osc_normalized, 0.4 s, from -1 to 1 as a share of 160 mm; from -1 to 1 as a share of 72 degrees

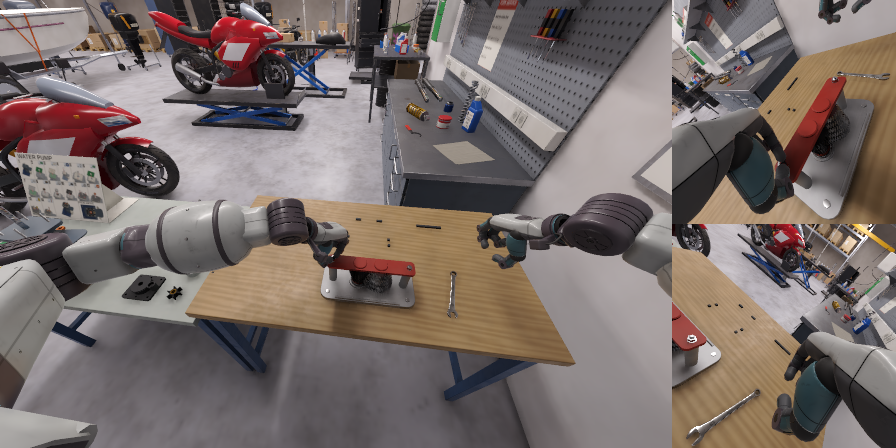R 593 -365 179, 0 -1 -100, 96 26 0, 13, tips 24 34 133, 26 82 136, 8 54 93. L 569 73 117, 0 0 -100, -83 56 0, 0, tips 24 -43 133, 27 -71 136, 9 -55 79. Base. Camera 156 10 670, 71 9 -70, 12 -99 0

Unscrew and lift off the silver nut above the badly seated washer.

[0.000, 0.000, 0.000, 0.000, 0.000, 0.000, 0.77, 0.000, 0.000, 0.000, 0.000, 0.000, 0.000, 0.000, 0.000, 0.000, -0.011, 0.008, 0.002, -0.005, -0.004, 0.589, 1.00, 0.000, 0.000, 0.000, 0.000, 0.000, 0.000, 0.000, 0.000, 0.000, 0.000, 0.000, 0.000]
